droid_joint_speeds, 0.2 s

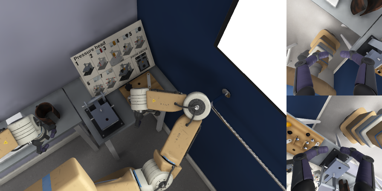R joints 145 50 -127 126 -77 31 23, 305 -340 990, -4 1 -100, -70 71 3, 28, tips 0 -23 130, 0 22 131. L joints 126 3 -99 89 -84 34 -50, 367 75 1025, 0 0 -100, 70 -71 0, 27, tips 0 22 130, 0 -21 131. Torso joints 450. Base. Camera -35 -196 2080, 37 -17 -91, -42 -91 0

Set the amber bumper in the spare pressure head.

[0.03, 0.03, 0.00, 0.04, -0.01, 0.00, 0.02, 0.78, 0.000, 0.000, 0.000, 0.000, 0.000, 0.000, 0.01, 0.00, 0.03, 0.04, -0.01, 0.00, 0.04, 0.78, 0.000, 0.000, 0.000, 0.000, 0.000, 0.000, 0.000, 0.116, 0.039, 0.02]
